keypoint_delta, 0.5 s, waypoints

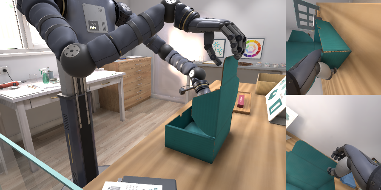R 234 48 496, 32 92 -24, 74 -40 -54, 36, tips 15 21 124, 21 72 125, 4 72 126, -12 73 122, -27 75 110. L 282 321 655, 52 79 -31, 55 -4 83, 3, tips 13 -39 122, 22 -57 124, 3 -58 124, -12 -59 121, -27 -59 110. Base. Camera 1195, 0 29 96, 100 2 0

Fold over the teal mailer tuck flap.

R504510497498502503504498498t500500500i500500500m500500500r500499500l500500500 L501512499496502500501502507t508468482i498515493m502507497r500503499l500501500 B500500500
